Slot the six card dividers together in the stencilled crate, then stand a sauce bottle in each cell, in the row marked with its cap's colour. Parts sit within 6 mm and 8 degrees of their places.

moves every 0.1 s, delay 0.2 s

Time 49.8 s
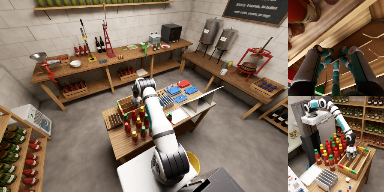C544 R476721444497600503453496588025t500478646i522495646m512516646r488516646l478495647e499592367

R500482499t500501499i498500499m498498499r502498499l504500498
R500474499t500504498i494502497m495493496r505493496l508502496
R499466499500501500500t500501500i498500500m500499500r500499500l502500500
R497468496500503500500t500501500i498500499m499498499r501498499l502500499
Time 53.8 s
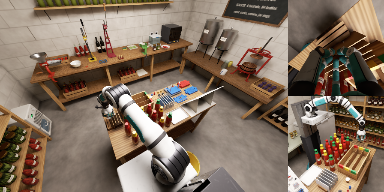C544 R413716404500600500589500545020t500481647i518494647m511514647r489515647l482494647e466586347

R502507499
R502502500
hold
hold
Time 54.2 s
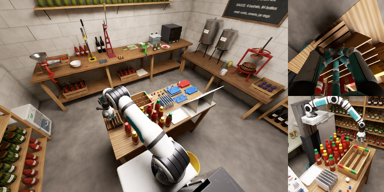C544 R413721404500600500589500545020t500481647i518494647m511514647r489515647l482494647e465591348

Rt500503500i498501500m499498500r501498500l502500500
R501499499t500506500i495502500m497496500r503496500l505501500
hold
Rt500506500i494502500m496495500r503496500l505502500
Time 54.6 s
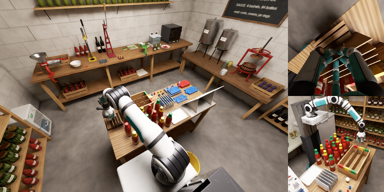C544 R413721404500600500589500545019t500483647i517495647m510514647r489514647l483494647e465591348

Rt500506499i494502499m500499499r501499499l506502499
Rt500506499i493503499m500500499l506503499
Rt500506499i492503499r500500499l507503499
Rt500506500i491503501l507503500
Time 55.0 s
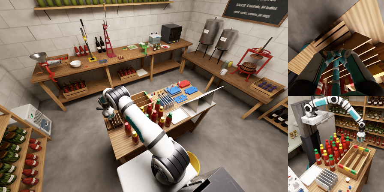C544 R412721404500600500589500545011t500489647i513495648m508512648r491512647l487495648e465591348

Rt500505499l509503501
Rt500504497i492502494m497494497r503495497l508502496
Rt500505496i491502492r503494497l508502493
hold
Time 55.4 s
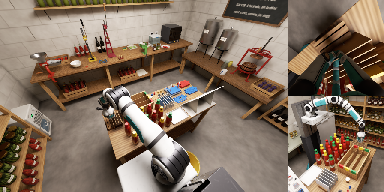C544 R412721404500600500589500545012t500491649i510497652m509514647r491514647l489497652e465591348

Ri492502494l506502494
Rt500504497
Ri493503495
hold
Rt500503498l506502496
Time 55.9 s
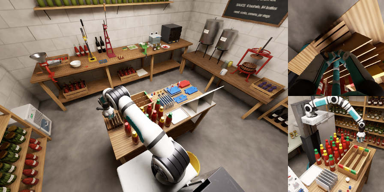C544 R413721404500600500589500545009t500492646i510497648m508512647r492512646l489497648e465591348

R501494500
R501484500i493503496
R502471500
R502458500i494503496
R503450501l505503497
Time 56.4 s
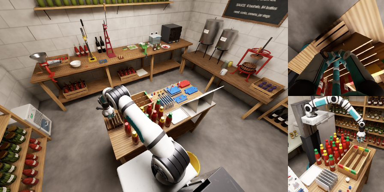C544 R413718404500600500589500545009t500492646i510497648m508512647r492512646l489497648e466589347

R505448502
R512453507t500503498
R521461514i494504496
R529466520
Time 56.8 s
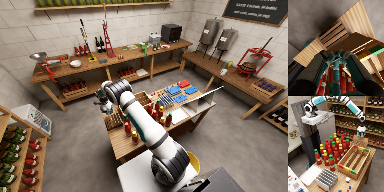C544 R413699405500600500589500545009t500492646i511497648m508512647r492512646l489497648e469576344

R534468524
R536469526i495504497
R538472527l504503497
R539479528
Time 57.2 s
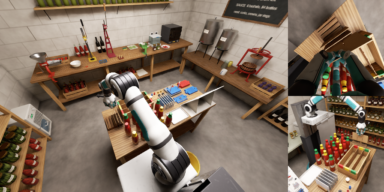C544 R424684412500600500589500545009t500492646i511497648m508513647r492512646l489497648e478567344

R541490529500499500500
R542499530t500502498
R544505530
R544507531
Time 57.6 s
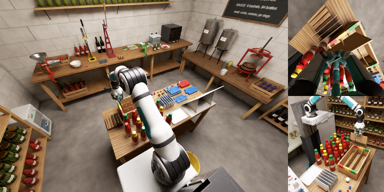C544 R440676424500600500589500545009t500492646i511497648m508513647r492512646l489497647e486564347

R544508531
R544508531
R545508531i496504497
R545507531
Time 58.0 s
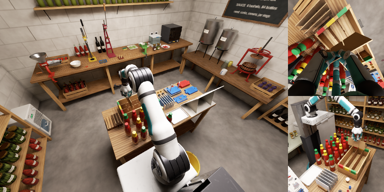C544 R458679438500600500589500546009t500491645i511497648m508512647r492512646l489497647e494568354

R544508531
R543508530
R541507529
R535505524l503504498
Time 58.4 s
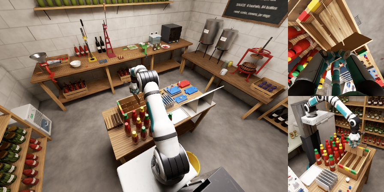C544 R479683453500600499589500546009t500491645i511497648m508512647r492512646l489497647e504579364

R526504517500499500500
R515502510
R506500504i496505497
R501499500l503504497
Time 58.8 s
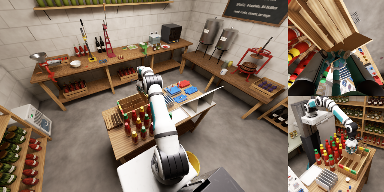C544 R491685461500600499589501546009t500491645i511497648m508512647r492512646l489497647e508587367

hold
hold
hold
hold
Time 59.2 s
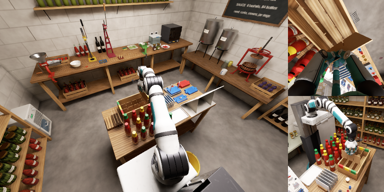C544 R493686463500600499588500547009t500491645i511498648m508513647r492512646l489497647e509588368

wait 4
R499504501500499498500i497505497
R498509503499499497500t500502499
R497512503497499497500
R498511502497499497500
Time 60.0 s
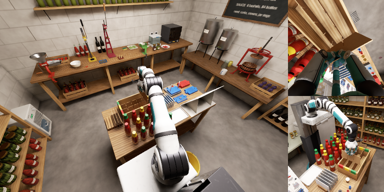C544 R492687464501600499588499547009t500491645i511498648m508513647r492512646l489497647e508589369

R499511500498500499500
R500510500
R500507501500500500500
R499503503
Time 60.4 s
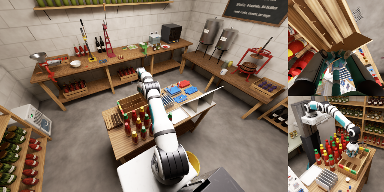C544 R492693465504600495588499548009t500491645i511498647m508513647r492512646l489497647e507601371

R499502501l503504498
R500502499501500501500
R502503497503500502500
R503504495504500502500
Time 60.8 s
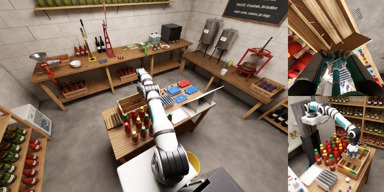C544 R491694466504600495588498548009t500491645i511498647m508513647r492512646l489497647e507605371

R503507494504500502500
R503509494503500501500
R502506495502500501500
hold
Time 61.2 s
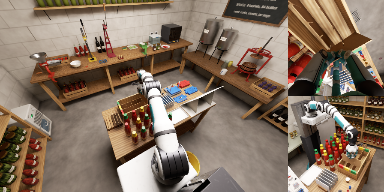C544 R492697464502600500588499548009t500491645i511498647m508513647r492512646l489497647e507598371

hold
R501499499
hold
hold
R500499499
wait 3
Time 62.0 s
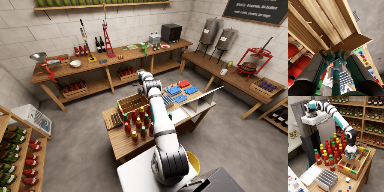C544 R492699464501600502588498548009t500491645i511498647m508513647r492512646l489497647e508596370

R500510499
R500523499
R501533498
R501535499
R501534499
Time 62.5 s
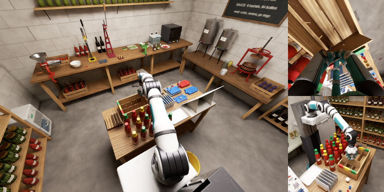C544 R492705464501600501588499548009t500491645i511498647m508513647r492512646l489497647e508602371

R500528499
R500519499
R500511499t500501499
R501504499i497505498
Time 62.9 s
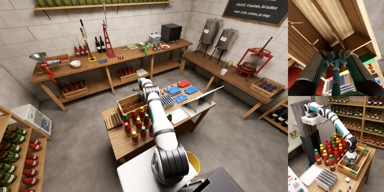C544 R492719464501600501588499548009t500491645i511498647m508513647r492512647l489497647e507612372

R501501498
hold
Rt500502499
hold
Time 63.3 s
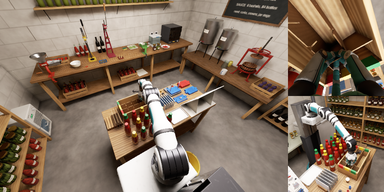C544 R492721464501600502588498548010t500491645i511498648m508513647r492512646l489497647e508613372

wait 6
Rt500500499i499504498m498496498r502496498l501504498
Rt500494500i505502499m501499499r499499499l495502499
Rt500488501i512500500m503502500r497502500l490500501
Rt500488501i513500501m504503500r496503500l488499501
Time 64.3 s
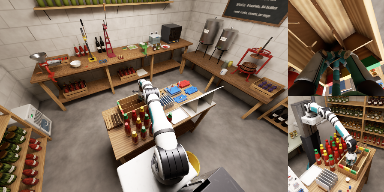C544 R492721464501600502588498548010t500491645i511498648m508513647r492512647l489497647e507613372

Ri512499501r496503500l489498502
Rt500497500i510497502m503502500l490498502
R500499499t500500501i509496502m501501500r499501500l491497502
R500497499t500499501m500499500l492497503
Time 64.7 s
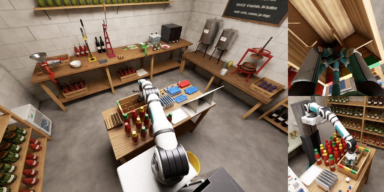C544 R492720464501600502588499548024t500478646i516497645m511515647r489515646l484496645e507613373

R500490499t500501500i504498502m499499500r501499500l497499502
R500481498t500500499m498498499r501499499l499500500
R499471498t500504498i494502498m496494497r504494497l507502497
R498464497t500508496i488504494m493490493r507490494l512503493
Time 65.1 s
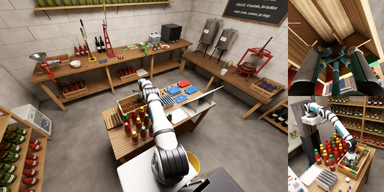C544 R492718464501600501588499548024t500478646i521494646m511515647r488516646l479494647e507609372

R492468491t500499501i500500501m501501501r500501501l500499501
R482479484t500500502i502499502l497499503
R471490477500501500500t500498501i500499501m501501501r499501501l499499501
R463496470t500499501i501499501m502503501r498502501l498499501
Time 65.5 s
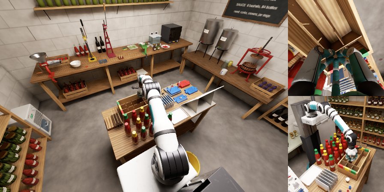C544 R490706462501600502588498548011t500483644i514496643m507509643r492510643l487496643e507599371

R458498466t500500501i499499500m500501500r500500501l501500500
R456499464499500500500t500504499i495501498m497496498r503496498l505502498
R456499464t500500501i501499501m501501501r499501501l499500501
R456499465499501501500t500500501
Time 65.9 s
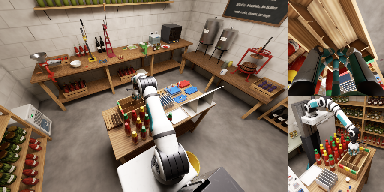C544 R473704449501600502588498547020t500480646i516495646m510514646r490514646l483495646e497586365

R457499465t500499501
R457499465r499502501l498499501
R457499465i501500500
R457499465
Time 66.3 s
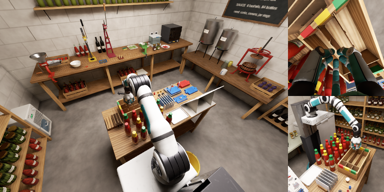C544 R457704436501600501589499546020t500481647i517494647m510514646r489514646l483495646e490581360

R457500465499501501500
R457502465
R459507467
R461512468
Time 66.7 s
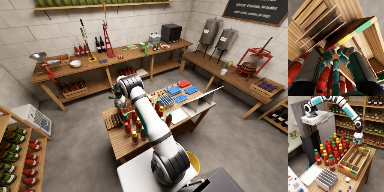C544 R438704422500600501589499546020t500482647i517494647m511514646r489515647l483494647e480578353

R469514474
R478512482
R489508490
R497503496
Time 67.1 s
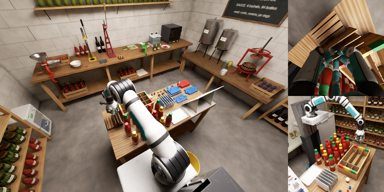C544 R420710408500600500589500545020t500482647i518494647m511514646r489515647l483494647e470582348

hold
hold
hold
hold
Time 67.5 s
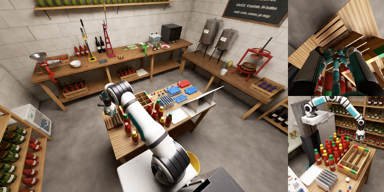C544 R418711406500600500589500545020t500482647i518494647m511514646r489515647l483494647e469582347

hold
R502499500
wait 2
R501500500
R502508500
R502516500500501500500
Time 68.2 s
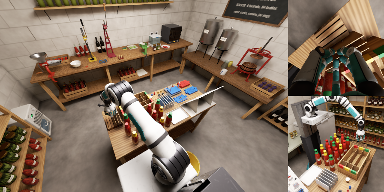C544 R418711407500600500589500545020t500482647i518494647m511514646r489515647l483494647e469582348

R502518500
R501515500
R502511499
R502507499
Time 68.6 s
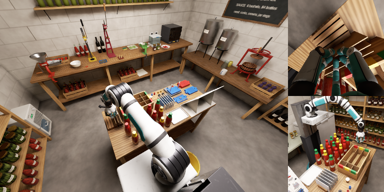C544 R418718407500600500590500545020t500482647i518494647m511514646r489515647l483494647e469587349

R501503499
hold
hold
Rt500502500i499501500m499499500r501499500l502501500
